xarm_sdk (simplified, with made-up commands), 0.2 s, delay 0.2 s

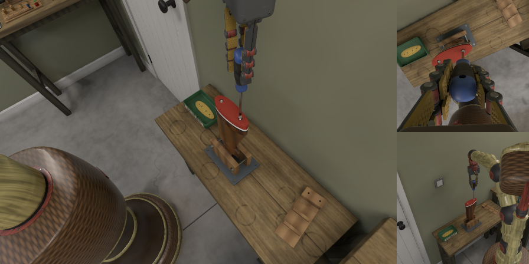R 543 -358 506, 1 -1 -100, -62 -79 0, 30. Base. Camera 267 -521 813, 32 40 -86, 62 -78 -13
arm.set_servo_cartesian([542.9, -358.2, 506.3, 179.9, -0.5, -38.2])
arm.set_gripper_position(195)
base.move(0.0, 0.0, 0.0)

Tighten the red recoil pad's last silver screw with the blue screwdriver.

arm.set_servo_cartesian([543.0, -357.9, 506.3, 179.6, -0.2, 15.4])
arm.set_gripper_position(0)
base.move(0.0, -0.1, 0.0)
